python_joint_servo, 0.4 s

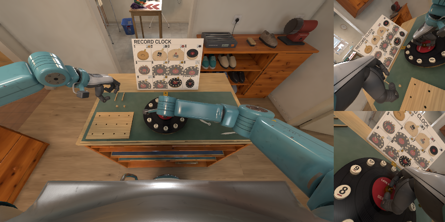R joints 61 11 -83 95 20 -91 88, 471 4 38, 0 1 -100, 99 -13 0, 10, tips 17 29 106, 18 64 108, 7 44 63. L joints 77 68 -76 120 67 -57 27, 466 246 176, 0 0 -100, -87 49 0, 15, tips 17 -26 106, 17 -68 108, 6 -44 74. Torso joints 365. Base. Head 0 55. Camera 120 0 551, 58 0 -82, 0 -100 0
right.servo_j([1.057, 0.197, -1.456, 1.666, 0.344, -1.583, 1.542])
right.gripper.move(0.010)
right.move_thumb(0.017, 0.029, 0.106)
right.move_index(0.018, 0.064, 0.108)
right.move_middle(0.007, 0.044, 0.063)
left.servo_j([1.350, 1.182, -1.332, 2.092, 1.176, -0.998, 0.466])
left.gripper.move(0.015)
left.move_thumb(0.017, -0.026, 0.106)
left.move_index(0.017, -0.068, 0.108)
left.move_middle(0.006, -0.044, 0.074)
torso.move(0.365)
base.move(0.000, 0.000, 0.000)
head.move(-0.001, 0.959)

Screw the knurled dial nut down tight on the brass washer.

right.servo_j([1.022, 0.073, -1.406, 1.538, 0.297, -1.794, 1.753])
right.gripper.move(0.000)
right.move_thumb(0.018, 0.037, 0.103)
right.move_index(0.019, 0.055, 0.103)
left.servo_j([1.350, 1.182, -1.332, 2.090, 1.176, -0.997, 0.465])
head.move(-0.004, 0.960)
